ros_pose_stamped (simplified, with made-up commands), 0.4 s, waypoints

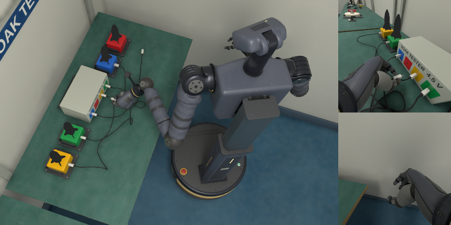R 452 -79 143, 32 56 -76, 87 -50 -1, 23, tips 15 21 125, 15 73 125, 6 44 74, -10 40 66, -21 40 59. L 211 577 69, 41 50 -76, 80 -60 4, 0, tips 18 -36 123, 16 -58 124, 6 -45 62, -10 -43 56, -22 -42 51. Base. Camera -563 477 1635, 39 -10 -91, -14 -99 5
right_pose: {position: {x: 0.4517, y: -0.0789, z: 0.1427}, orientation: {x: -0.813, y: -0.470, z: -0.295, w: 0.174}}
right_gripper: {position: 0.0229}
right_thumb: {thumb_x: 0.0152, thumb_y: 0.0205, thumb_z: 0.1247}
right_index: {index_x: 0.0153, index_y: 0.0731, index_z: 0.1252}
right_middle: {middle_x: 0.0060, middle_y: 0.0437, middle_z: 0.0743}
right_ring: {ring_x: -0.0101, ring_y: 0.0399, ring_z: 0.0659}
right_little: {little_x: -0.0211, little_y: 0.0396, little_z: 0.0594}
left_pose: {position: {x: 0.2114, y: 0.5767, z: 0.0693}, orientation: {x: -0.837, y: -0.425, z: -0.317, w: 0.139}}
left_gripper: {position: 0.0001}
left_thumb: {thumb_x: 0.0182, thumb_y: -0.0362, thumb_z: 0.1233}
left_index: {index_x: 0.0165, index_y: -0.0577, index_z: 0.1243}
left_middle: {middle_x: 0.0063, middle_y: -0.0449, middle_z: 0.0625}
left_ring: {ring_x: -0.0101, ring_y: -0.0433, ring_z: 0.0558}
left_little: {little_x: -0.0219, little_y: -0.0416, little_z: 0.0507}
base: {forward: 0.0000, left: 0.0000, turn_left: 0.000}

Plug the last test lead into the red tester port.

right_pose: {position: {x: 0.4516, y: -0.0781, z: 0.1427}, orientation: {x: -0.814, y: -0.470, z: -0.295, w: 0.174}}
right_thumb: {thumb_x: 0.0151, thumb_y: 0.0206, thumb_z: 0.1248}
right_index: {index_x: 0.0151, index_y: 0.0732, index_z: 0.1251}
right_middle: {middle_x: 0.0060, middle_y: 0.0437, middle_z: 0.0744}
right_ring: {ring_x: -0.0102, ring_y: 0.0399, ring_z: 0.0658}
right_little: {little_x: -0.0208, little_y: 0.0396, little_z: 0.0596}
left_pose: {position: {x: 0.1872, y: 0.6205, z: 0.0533}, orientation: {x: -0.786, y: -0.515, z: -0.297, w: 0.172}}
left_gripper: {position: 0.0000}
left_thumb: {thumb_x: 0.0177, thumb_y: -0.0467, thumb_z: 0.1200}
left_index: {index_x: 0.0182, index_y: -0.0465, index_z: 0.1201}
left_middle: {middle_x: 0.0063, middle_y: -0.0447, middle_z: 0.0631}
left_ring: {ring_x: -0.0106, ring_y: -0.0437, ring_z: 0.0552}
left_little: {little_x: -0.0212, little_y: -0.0407, little_z: 0.0517}
